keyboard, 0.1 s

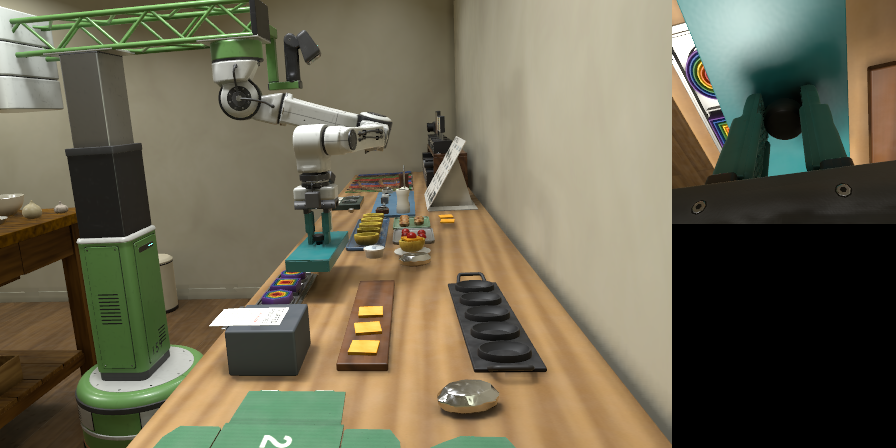R -56 276 1225, 0 100 0, 98 0 -18, 27. Base. Camera 386, -1 20 98, 100 6 0

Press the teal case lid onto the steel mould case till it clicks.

> a19 f6 s14 q1 x9
